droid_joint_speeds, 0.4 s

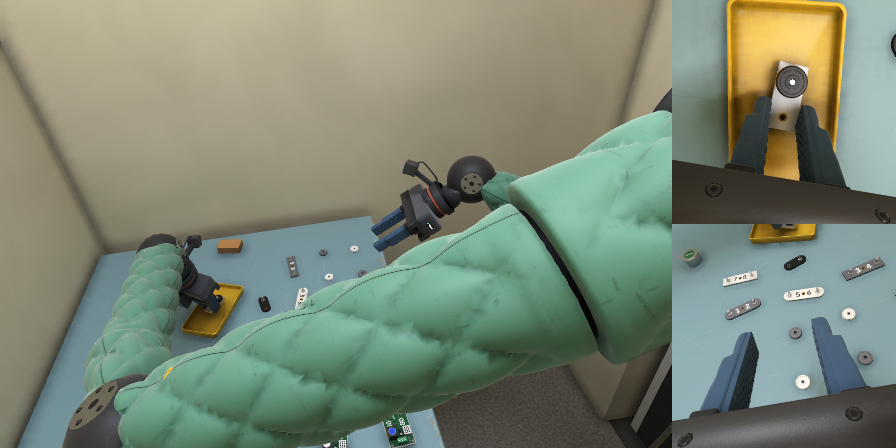R joints 24 -4 -51 97 40 -62 156, 599 390 185, 13 82 -55, 99 -16 -1, 42. L joints 7 65 -18 76 82 -60 133, 664 769 31, 27 -19 -95, -59 -81 0, 21. Torso joints 858. Camera -134 554 778, 80 -9 -59, -18 -98 -9

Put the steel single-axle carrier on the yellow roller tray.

[0.00, 0.00, 0.00, 0.00, 0.00, 0.00, 0.00, 0.61, 0.01, -0.03, 0.00, -0.04, 0.01, 0.00, -0.04, 1.00, 0.000]
